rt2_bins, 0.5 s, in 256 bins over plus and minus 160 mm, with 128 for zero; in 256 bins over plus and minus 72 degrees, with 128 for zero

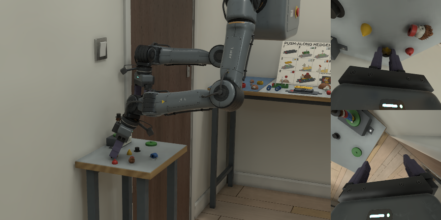R 527 26 149, 5 6 -100, 73 -68 0, 94. L 485 351 20, 40 14 -90, -34 94 0, 23. Camera -435 2007 633, 38 -89 -23, -92 -40 0

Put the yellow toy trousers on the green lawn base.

0 128 128 128 128 128 128 0 128 128 127 128 128 129 151
